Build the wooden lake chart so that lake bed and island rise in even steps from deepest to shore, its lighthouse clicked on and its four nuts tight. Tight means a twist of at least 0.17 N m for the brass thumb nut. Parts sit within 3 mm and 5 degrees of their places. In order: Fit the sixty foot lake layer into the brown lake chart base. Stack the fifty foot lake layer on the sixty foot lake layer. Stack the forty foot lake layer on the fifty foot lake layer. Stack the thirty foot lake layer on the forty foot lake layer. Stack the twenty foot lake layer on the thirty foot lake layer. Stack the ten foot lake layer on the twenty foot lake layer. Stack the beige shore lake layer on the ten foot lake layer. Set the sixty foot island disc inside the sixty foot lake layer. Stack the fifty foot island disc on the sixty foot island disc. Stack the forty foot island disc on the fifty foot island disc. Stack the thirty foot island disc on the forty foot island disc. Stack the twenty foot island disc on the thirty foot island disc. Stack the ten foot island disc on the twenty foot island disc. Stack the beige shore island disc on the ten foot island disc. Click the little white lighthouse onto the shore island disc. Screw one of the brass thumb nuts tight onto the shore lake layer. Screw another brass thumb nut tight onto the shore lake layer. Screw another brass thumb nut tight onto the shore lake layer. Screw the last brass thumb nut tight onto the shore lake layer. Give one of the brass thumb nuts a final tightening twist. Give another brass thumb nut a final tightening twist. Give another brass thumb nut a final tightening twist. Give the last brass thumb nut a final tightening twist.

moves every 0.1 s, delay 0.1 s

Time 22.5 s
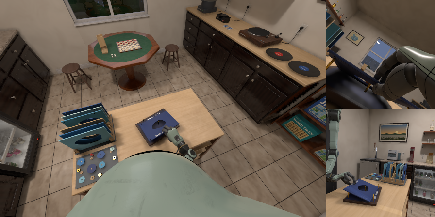C553 R504722357454558567466419548007t521541649i531568650m509568648r486551567e502666250

R505494490t499491500i501515499m499515501r500499506
R506491490t499490499i500514500m499513501r500499506
R504488492t499490500i500511501m499511501r500499506
R502486496t499490500i499509501m500510501r500499506
R499485501500499499500t500489500i500509500m500510500r500499504
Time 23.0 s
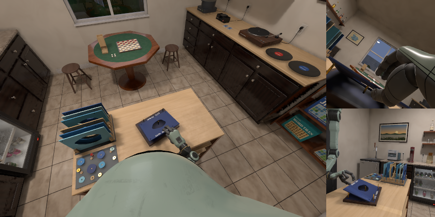C553 R506718352454559566466419548038t520528649i531585650m508585649r486549577e499666246

R496485503499496497500t500489500i500510500m500511500
R493487505497490493500t500489500i500511500m500511500
R490489507496484490500t500489500i500511500m500511500
R487491508495481488500t500489500i500511500m500511500
R485492509494480487500t500488500i500511500m500511500
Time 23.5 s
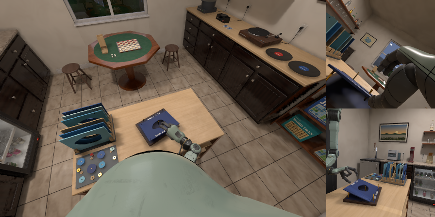C553 R502711354451568555448427544071t519511649i531602650m509603650r486548579e500666247

R483496508494480486500t500491500i500509500
R483499507494480486500i500505500
R482502506494479487500
R482504506494479487500
R482506506494480487500
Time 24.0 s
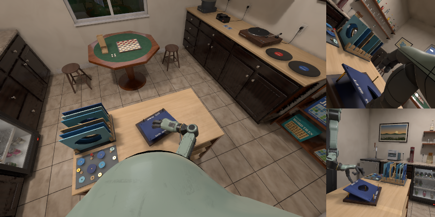C553 R493711357456585527418449525093t520500649i531612650m509612650r486548579e507664261

R480506507494480487500
R478508508495479487500t497507501
R475509508495479488500t494511501
R474510508495479488500t492514501
R473511509495478489500t488518502
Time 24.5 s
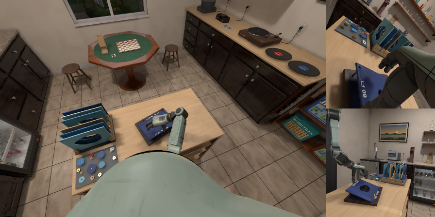C553 R484715359476597502403476496105t530488647i531612650m509612650r486548579e506659280

R472511509495477489500t487521502
R472511510495477490500t480523502
R473512510495478490500t478524501
R475512509496479491500t475524501
R479510508497483495500t472524501
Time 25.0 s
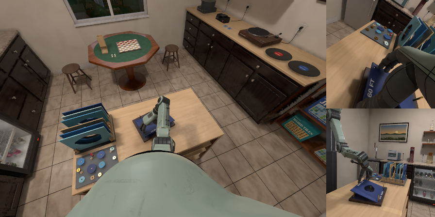C553 R474720361505599486407500462098t538494647i531612650m509612650r486548579e498649300

R483510506499487498500t469523500
R487510505501490499500t466523500
Rt467522500
Rt466522500
Rt466522500
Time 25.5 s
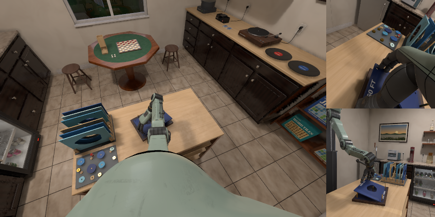C553 R470720363512598482412502453096t541498647i530613650m509612650r486548579e492641310

Rt465523500i502498500
Rt465523500i503497501
Rt465523500m499500501
Rt465522499i503496501
Ri503495501m500499501
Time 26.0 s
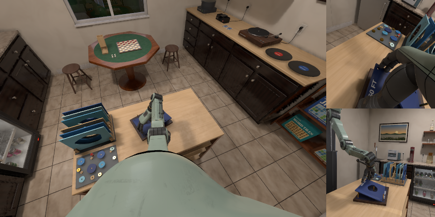C553 R470719363512598483412503453095t537500648i530615650m508613650r486548579e492642310

Ri502494501
Ri502493501
R496512501t467520498m501498500
R496511501i501492501
R496509501m502497500
R496507501t467519498i501491501
R496503501t467519498
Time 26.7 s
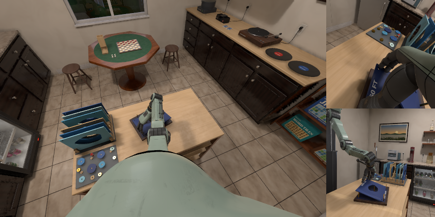C553 R470719363512598483412503454094t534500649i531614650m508612650r486548579e492642310

R497499500t467519498i501491501
R498495498t467518497
R498491498t469516496m499501500
R500486497t500496500i500502500
R501482499500500500500t516485502i499506499
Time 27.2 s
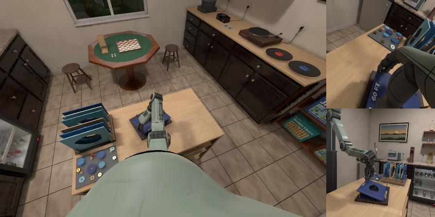C553 R471716361512598485413503450071t499518646i532605651m509611650r486548579e493645305

R502482505500504498500t518484502m500501500
R503486511501510496500t513490501
R504493516503517494500i500502500
R505498518504521492500t503498500i500501500
R506500519504523491500
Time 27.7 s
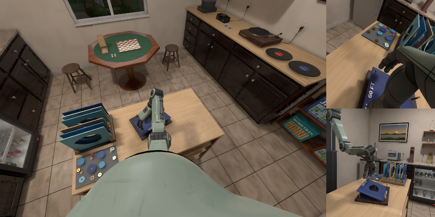C553 R472708365515598485407509464091t519501649i531611650m508612650r486548579e494646304

R506500519504523491500
R507500520504523491500
R507501520504523491500
R506501520505523492500
R506502518505522492500
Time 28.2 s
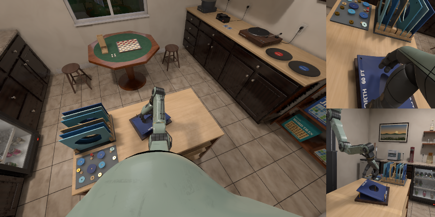C553 R477708377526595482405528512092t519500649i531612650m508612650r486548579e495646303

R506504516504521492500
R506506515504519492500
R506506515504518493500
R505506513503515494500
R504504509502510495500
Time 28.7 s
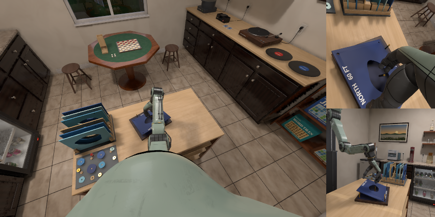C553 R480710385531592477420538546092t519500649i531612650m508612650r486548579e494646303

R502502504501506497500
hold
R500500500501500500500
hold
hold
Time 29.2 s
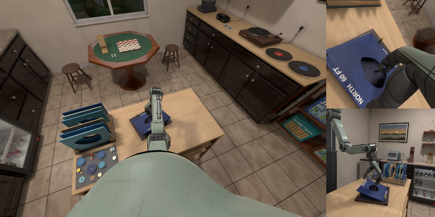C553 R481711387533591476427541555092t519500649i531612650m508612650r486548579e493646303

R499503502
R497506504
R495509505
R495512505
R497514503
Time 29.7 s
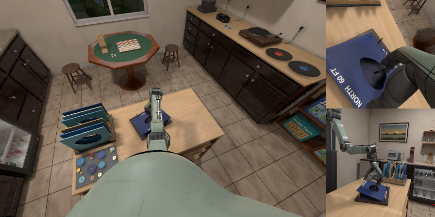C553 R480714389533591476427541555092t519500649i531612650m508612650r486548579e493645305

R500515500
R502512497
R504508496
R506504495
R508501493
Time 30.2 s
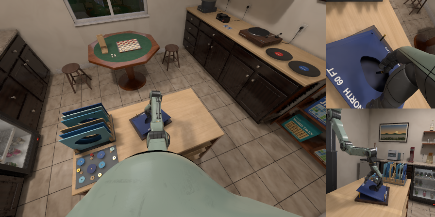C553 R480720389533591476427541555092t519500649i531612650m508612650r486548579e493645305

R510500491
R511499490
R512500489
R512500489
R512501488
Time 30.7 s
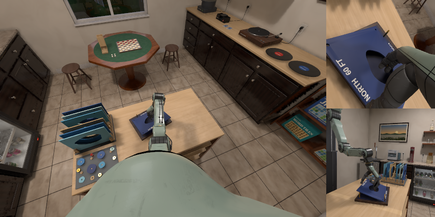C553 R486720384532592476427540555093t519500649i531612650m507613650r486548579e495649299

R512501487m502497500
R512500488
R512499490m500499500
R513500489m500501500
R513500490
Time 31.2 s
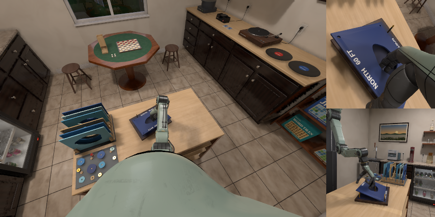C553 R492721378532592476427540555092t519500649i531613650m509611650r486548579e498653293

R510500491i500498501
R508498493
R503495497
R499491500i500495501m499497500
R498482501i500493500
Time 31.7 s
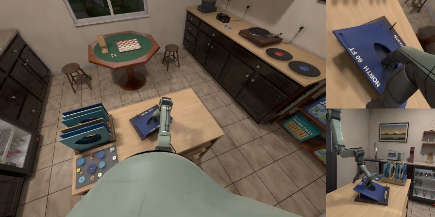C553 R497720374532592476427540555096t519500649i531616650m509615650r486548579e499655289

R498476501i500494500m499497500
R499479500i500493500
R500485500i500493501m500497500
R501492500i500493501
Ri500493501
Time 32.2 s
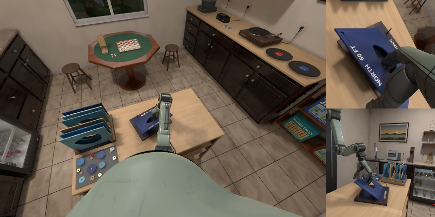C553 R496711374533591476427541555093t520501649i531614649m508612650r486548579e499654290

hold
R501498499i500493501
hold
hold
hold
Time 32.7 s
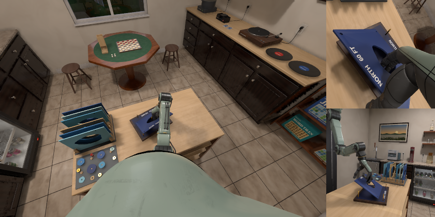C553 R496710374533591476427541555091t520501649i530612650m508611650r486548579e499654290

R501501499m500501500
R501503499
R501506499i501496501
R501508499
R501509499i501499500
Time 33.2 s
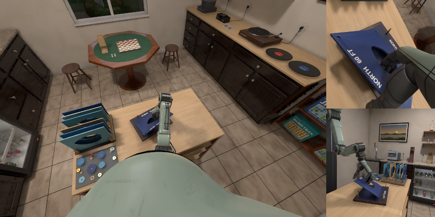C553 R496712374533591476427541555090t520500649i531609650m508611650r486548579e499654290

R500510499
R500510498i500500499
R501508498i499500500
R501508499i499503500
R500509499i499503500
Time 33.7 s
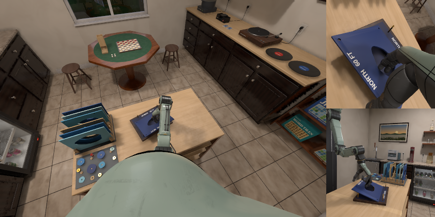C553 R497717374533591476427541555090t520501649i531608650m508611650r486548579e499655289

R501509499i500502500
R501505499
hold
hold
hold
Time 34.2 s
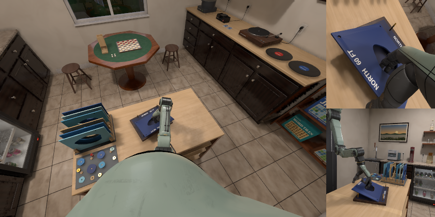C553 R497720373533591476427541555092t520501649i531612650m508611650r486548579e499655289

Ri500499500
hold
R501500498
R502500496
R503500493
R505499491
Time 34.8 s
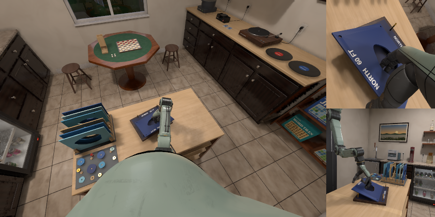C553 R497720373533591476427541555092t520501649i530613650m508611650r486548579e499655288

R506500490
R507500488i501494501
R507500486i501492501
R508501486i501489501m501496500
R508501486i501488501m501495500
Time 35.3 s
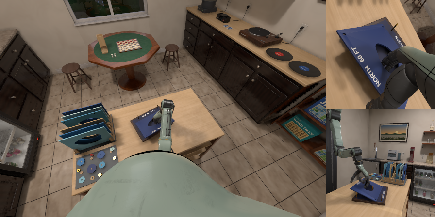C554 R500719368532592477427540555097t520501649i530619649m508615649r486548579e500657283

R508500486i502487502m500495501
R508500487i502487502m500495501
R508500487i501486502
R508500487
R507500488i501486502
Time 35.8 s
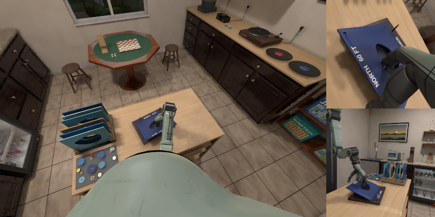C554 R503720362532592476427540555094t520500649i531615649m509611650r486548579e501660277

R506500490
R504500493i500487501
R502500496i500487501
R501499498i500487501m500501499
R501499499m500502499
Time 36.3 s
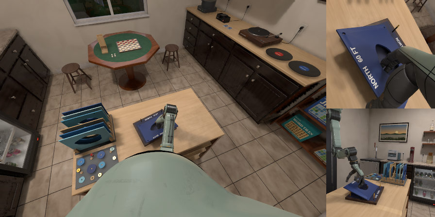C553 R504720359532592476427540555091t520500649i531611650m509609650r486548579e501661275

Ri500490501
Ri500492500m500502500
Ri500494500
Ri500495500
Ri500497500
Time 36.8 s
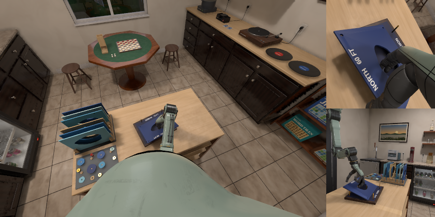C553 R504720359533591476427541555089t520501649i531606650m509612650r486548579e501660275

Ri500498500
R500499501i500499500
R499499502i500500501
R497498504i500501500
R496497506i500501500
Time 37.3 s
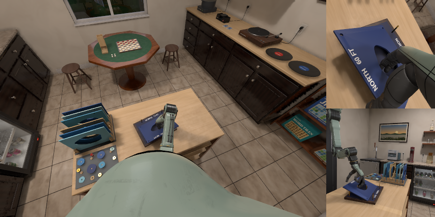C553 R504720360533591476427541555090t520501649i531607651m509612650r486548579e501660276

R496493506i500504499
R497488505
R498483504
R498480502i500501500
R494483501499495502500i500501500
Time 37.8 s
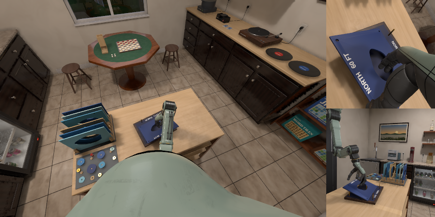C553 R502715362533591476427541555092t520501649i531611650m509612650r486548579e500659279

R488489499498490504500
R482496497496484506500
R477502496495479509500
R475505496495477510500
R475506495495477510500
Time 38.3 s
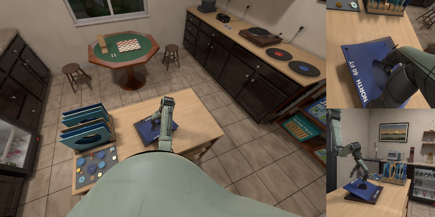C553 R494710362529593479413535534092t520501649i531612650m509612650r486548579e500657283

R475505496495477510500
R474505496495477510500
R475506496495477510500
R475506495495477510500
R477506496495479509500
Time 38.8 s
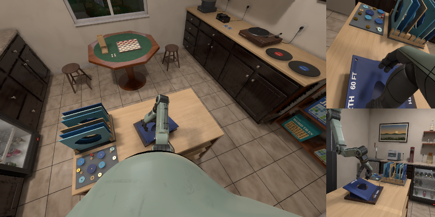C553 R480713360521596482402519488092t520501649i531612650m509612650r486548579e497653293

R479507497496481508500
R482509497497484507500
R485510497497487506500
R490509498498490504500
R494506499499494503500
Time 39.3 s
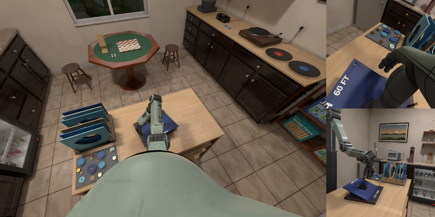C553 R469718358513597480411503455092t520501649i531612650m509612650r486548579e492646304

R497503500499497502500
hold
hold
hold
R500502500
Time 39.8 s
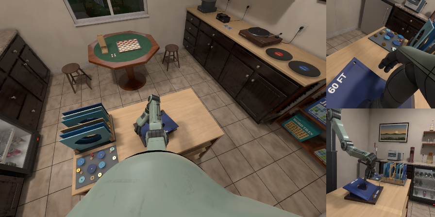C553 R467720357512597479414500449092t520501649i531612650m509612650r486548579e491643307

R500505500
R499508501
R499511501500500499500
R500511499
R501509498
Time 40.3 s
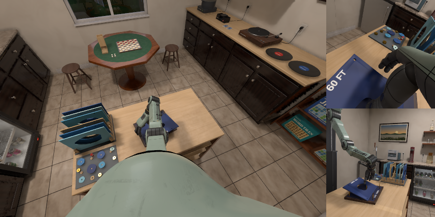C553 R466724357513597479414500449092t520501649i531612650m509612650r486548579e491642308

R502507498
R502504499
R501502500
hold
hold
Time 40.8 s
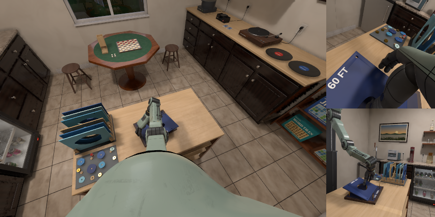C553 R467727357513597479414500449092t520501649i531612650m509612650r486548579e491641309

hold
Rt500504500i500497500m500496500
Rt500505500i500495500m500495500
Rt500505500i500495500m500495500
Rt500505500i500495500m500495500
Rt500501500i500495500m500495500
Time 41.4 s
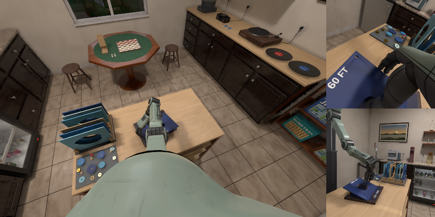C553 R467727357513597479414500449083t520505649i531607650m509607650r486548579e491641309

Ri500495500m500495500
Rt500499500i500499500m500495500
Rt501516500i499494500m500494499r500500499
R500500500t502533497i499487499m499488498r500500497
Rt503545493i498480499m499483497r500500496
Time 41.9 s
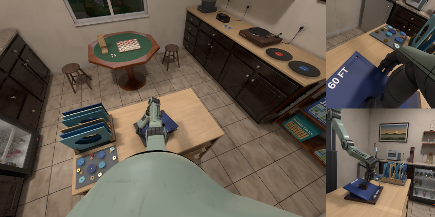C553 R467727357513597479414500449075t519508649i531602650m509602650r486548579e491641309

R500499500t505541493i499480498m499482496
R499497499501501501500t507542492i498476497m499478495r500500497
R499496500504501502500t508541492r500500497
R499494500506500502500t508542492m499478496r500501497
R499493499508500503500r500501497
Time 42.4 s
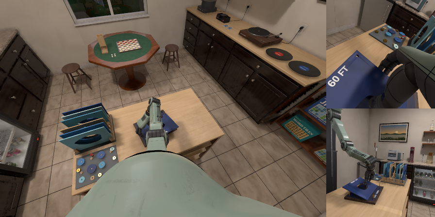C553 R467726357510598483414500449071t517511649i530601650m508601649r486549573e491643307

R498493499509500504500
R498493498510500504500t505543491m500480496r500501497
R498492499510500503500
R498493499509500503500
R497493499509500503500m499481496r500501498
